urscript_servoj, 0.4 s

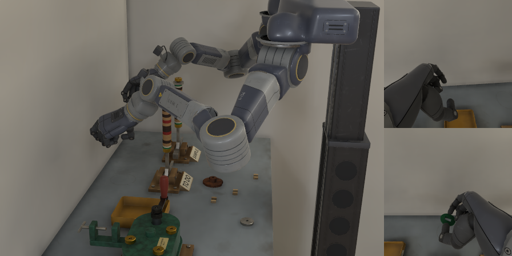R joints 51 60 -83 111 34 -70 85, 530 -110 267, 17 47 -86, 94 -34 0, 13, tips 18 27 107, 18 65 108, 7 44 66, -10 42 59, -22 41 54. L joints 62 68 -92 111 42 -56 82, 523 153 253, 14 -49 -86, -96 -28 0, 24, tips 16 -19 106, 17 -74 108, 7 -43 74, -10 -40 66, -21 -39 59. Torso joints 659. Base. Camera 130 1460 782, 13 -93 -34, -99 -14 1
servoj([0.8950, 1.0479, -1.4440, 1.9364, 0.5924, -1.2214, 1.4801]) # right
rq_move(221) # right
set_thumb([0.018, 0.027, 0.107]) # right
set_index([0.018, 0.065, 0.108]) # right
set_middle([0.007, 0.044, 0.066]) # right
set_ring([-0.010, 0.042, 0.059]) # right
set_little([-0.022, 0.041, 0.054]) # right
servoj([1.0879, 1.1922, -1.6108, 1.9333, 0.7407, -0.9806, 1.4263]) # left
rq_move(191) # left
set_thumb([0.016, -0.019, 0.106]) # left
set_index([0.017, -0.074, 0.108]) # left
set_middle([0.007, -0.043, 0.074]) # left
set_ring([-0.010, -0.040, 0.066]) # left
set_little([-0.021, -0.039, 0.059]) # left
set_torso([0.659])
set_base([0.000, 0.000, 0.0000])

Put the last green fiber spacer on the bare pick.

servoj([1.0628, 1.1411, -1.3752, 2.0440, 0.9133, -1.1856, 1.2147]) # right
rq_move(255) # right
set_thumb([0.017, 0.029, 0.105]) # right
set_index([0.018, 0.059, 0.107]) # right
set_little([-0.021, 0.041, 0.054]) # right
servoj([1.0890, 1.1905, -1.6126, 1.9344, 0.7378, -0.9801, 1.4270]) # left
rq_move(190) # left
set_thumb([0.017, -0.020, 0.106]) # left
set_index([0.017, -0.075, 0.108]) # left
set_ring([-0.010, -0.041, 0.065]) # left
set_little([-0.021, -0.039, 0.060]) # left
set_base([0.000, 0.000, -0.0004])
